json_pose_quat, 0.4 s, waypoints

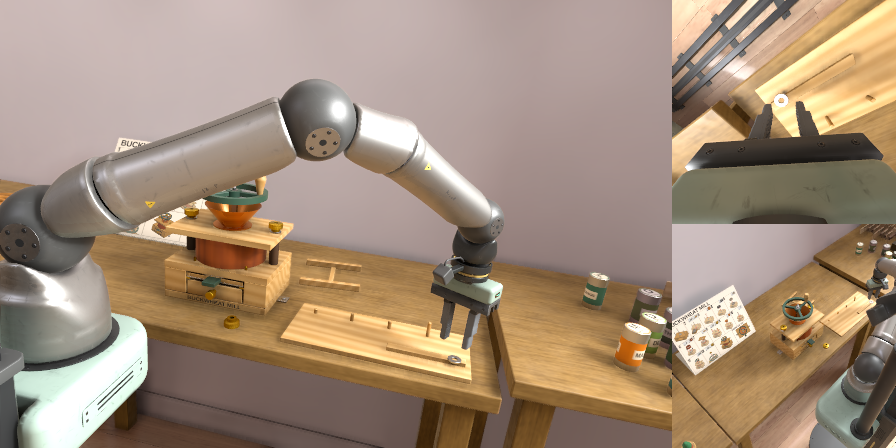R 334 -577 68, 0 0 -100, 50 86 1, 33. Base. Camera -475 -470 499, 94 16 -30, 20 -98 10
{"arm": {"position": [0.334, -0.577, 0.068], "rotation": [0.001, 0.260, 0.966, 0.002], "gripper": 0.033}, "base": [0.000, 0.000, 0.000]}

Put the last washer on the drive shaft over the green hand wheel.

{"arm": {"position": [0.334, -0.583, 0.032], "rotation": [-0.004, 0.260, 0.966, -0.001]}}
